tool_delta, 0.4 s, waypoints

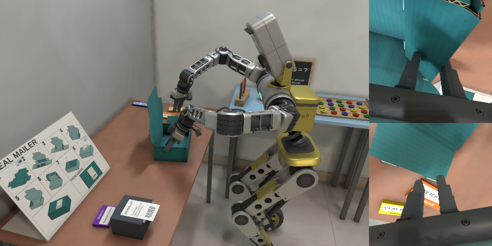R -42 705 1501, -26 96 13, -76 -12 -63, 20. L -77 728 1149, -52 85 8, -8 4 -100, 30. Base. Camera 1565, 0 47 88, 100 0 0

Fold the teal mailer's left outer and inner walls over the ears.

R473475512492491467500 L503500506499501500497 B500500500
